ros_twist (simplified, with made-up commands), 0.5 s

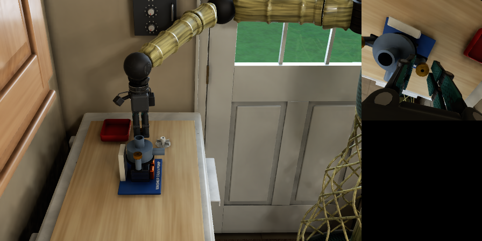R 860 -269 1013, 0 0 -100, -21 -98 0, 37. Base. Camera 1139 868 1738, -30 -81 -51, -94 35 0

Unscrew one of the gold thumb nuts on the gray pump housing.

twist: {linear: {x: 0.001, y: -0.002, z: -0.001}, angular: {x: 0.00, y: 0.00, z: -1.89}}
gripper: {position: 0.037}
cmd_vel: {linear: {x: 0.000, y: 0.000}, angular: {z: 0.000}}
